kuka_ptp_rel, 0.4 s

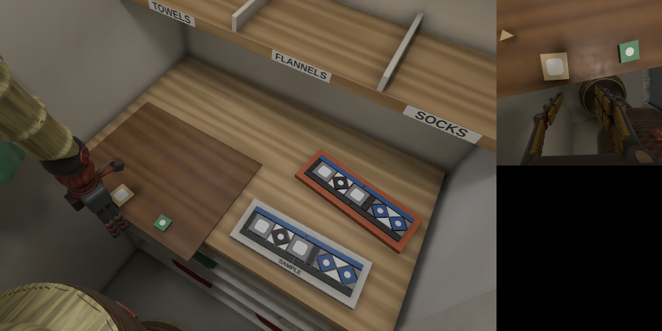R joints -31 6 50 111 -1 13 -138, 342 186 33, 0 -1 -100, -18 -98 1, 69. Torso joints 263. Base. Camera 193 -290 845, 49 27 -83, 52 -85 3

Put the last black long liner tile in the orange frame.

PTP_REL {A1 0.22, A2 1.32, A3 0.62, A4 -1.01, A5 -0.13, A6 -0.97, A7 -0.09}
